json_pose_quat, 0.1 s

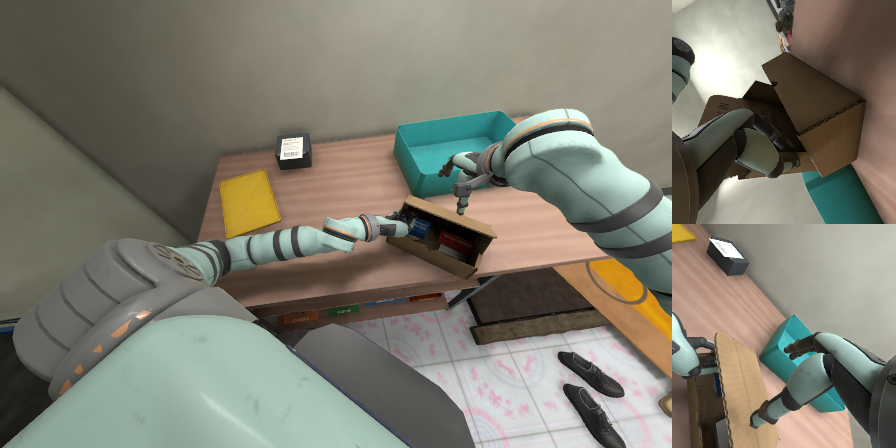R 499 35 1011, 5 1 -100, 80 59 4, 81, tips 13 -11 103, 18 89 104, 3 90 105. L 489 110 889, 94 4 -33, -7 99 -8, 0, tips 12 -26 104, 17 -36 103, 3 -39 103. Base. Head 33 50. Camera 117 44 1365, 45 35 -82, 54 -84 -6
{"right": {"position": [0.499, 0.035, 1.011], "rotation": [0.020, 0.450, 0.893, 0.013], "gripper": 0.081, "thumb": [0.013, -0.011, 0.103], "index": [0.018, 0.089, 0.104], "middle": [0.003, 0.090, 0.105]}, "left": {"position": [0.489, 0.110, 0.889], "rotation": [0.577, -0.053, 0.815, -0.014], "gripper": 0.000, "thumb": [0.012, -0.026, 0.104], "index": [0.017, -0.036, 0.103], "middle": [0.003, -0.039, 0.103]}, "base": [0.000, 0.000, 0.000], "head": [0.578, 0.868]}

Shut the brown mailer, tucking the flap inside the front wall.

{"right": {"position": [0.493, 0.054, 1.000], "rotation": [0.014, 0.461, 0.887, 0.022], "index": [0.018, 0.089, 0.105], "middle": [0.003, 0.089, 0.105]}, "left": {"position": [0.489, 0.110, 0.888], "rotation": [0.576, -0.052, 0.816, -0.013], "thumb": [0.017, -0.045, 0.098], "index": [0.015, -0.021, 0.095], "middle": [0.004, -0.038, 0.102]}, "head": [0.576, 0.868]}
